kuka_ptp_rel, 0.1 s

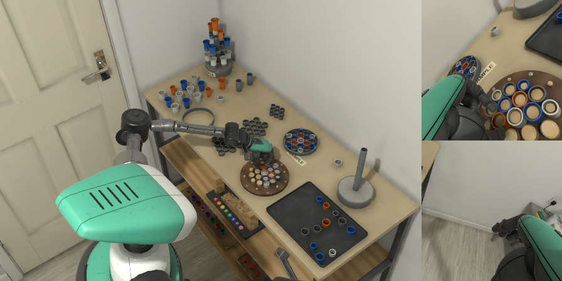R joints 77 68 -43 129 70 -95 52, 454 -229 262, 0 0 -100, 100 0 0, 96, tips 15 -12 123, 21 106 124, 4 106 125, -13 107 122, -28 104 102. L joints 33 87 -39 102 65 -41 32, 517 453 43, 4 -1 -100, -99 -10 -4, 15, tips 15 -25 124, 15 -67 126, 7 -44 65, -10 -41 58, -22 -40 52. Torso joints 221. Base. Camera 154 -680 1395, 11 69 -71, 97 -23 -8

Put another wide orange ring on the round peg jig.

L: PTP_REL {A1 0.21, A2 0.24, A3 0.21, A4 0.19, A5 0.41, A6 -0.36, A7 -0.18}
L: GRIP(20.2)
L: SET_thumb({thumb_x -1.0, thumb_y 1.5, thumb_z -0.1})
L: SET_index({index_x 0.1, index_y -2.6, index_z 0.0})
L: SET_middle({middle_x 0.0, middle_y 0.0, middle_z 4.1})
L: SET_ring({ring_x 0.2, ring_y 0.2, ring_z 2.3})
L: SET_little({little_x -0.4, little_y 0.0, little_z 2.0})
